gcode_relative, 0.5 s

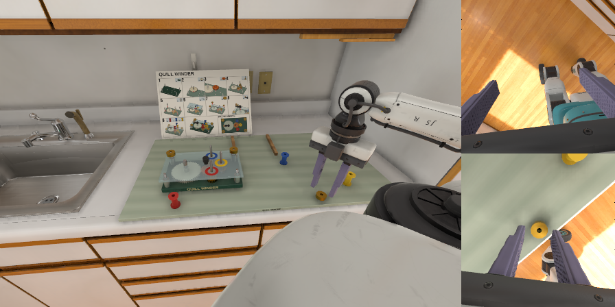R 159 -538 57, 0 0 -100, -99 14 0, 42. L 319 192 244, 0 0 -100, 0 -100 0, 128. Base. Head -51 35. Camera 125 -69 445, 51 -64 -57, -78 -62 0

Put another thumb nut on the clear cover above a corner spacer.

T1 G91 G1 X-1.2 Y-1.1 Z-29.8
